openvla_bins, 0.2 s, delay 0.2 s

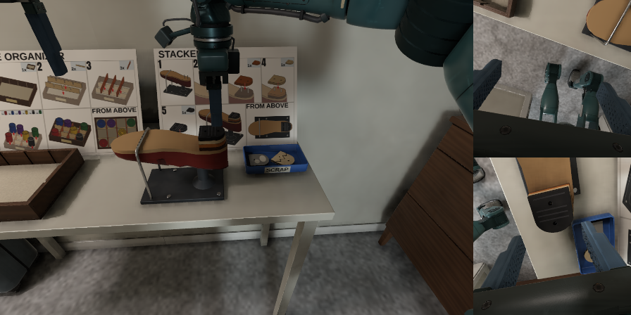R -40 -94 450, 0 80 60, -7 -60 80, 66. L -309 -122 301, 0 79 61, 98 -12 15, 110. Base. Camera 404, 0 -79 -61

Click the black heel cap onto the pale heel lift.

148 120 114 128 128 128 152 128 128 128 128 128 128 255 128 128 128
